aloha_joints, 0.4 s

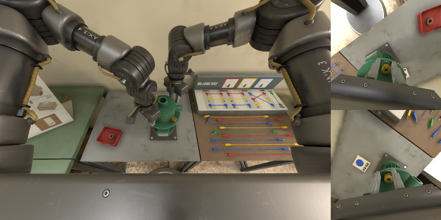R joints 109 4 -114 95 -66 17 45, 512 -49 217, 0 -1 -100, -71 -71 1, 31. L joints 112 7 -110 128 -63 7 163, 376 72 216, 0 0 -100, 70 71 0, 31. Torso joints 723. Base. Head 0 55. Camera 122 0 668, 57 0 -82, 0 -100 0
[1.955, 0.128, -1.925, 2.228, -1.108, 0.122, 2.851, 0.28, 1.908, 0.070, -1.996, 1.658, -1.153, 0.300, 0.790, 0.28, 0.723, 0.000, 0.000, 0.000, -0.001, 0.960]

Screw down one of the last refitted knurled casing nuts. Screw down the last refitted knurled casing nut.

[1.951, 0.139, -1.933, 2.170, -1.113, 0.141, 2.784, 0.27, 1.907, 0.081, -1.971, 1.731, -1.157, 0.270, 0.850, 0.27, 0.723, 0.000, 0.000, 0.000, -0.001, 0.960]
